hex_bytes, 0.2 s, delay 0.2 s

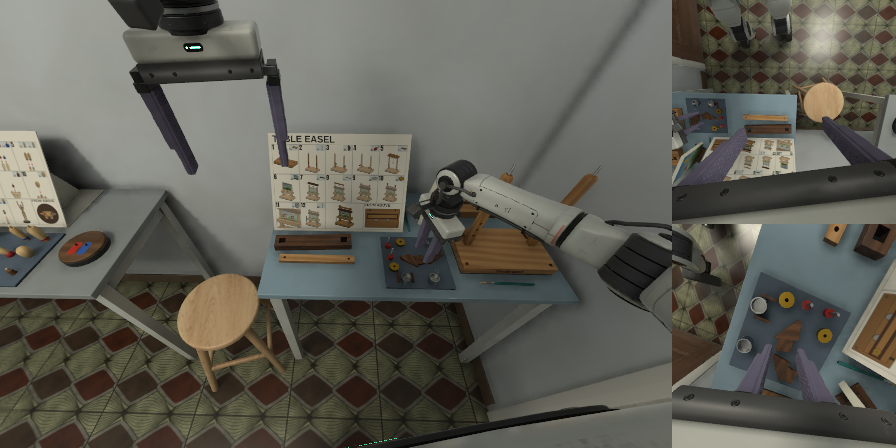R 248 584 423, 0 100 1, -23 -1 97, 41. L -151 225 335, 0 100 0, -99 0 -15, 128. Base. Head -8 48. Camera 1360, 0 74 67, 100 0 0

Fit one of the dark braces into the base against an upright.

803802882800800800AEC800800800800800800000800800800800800
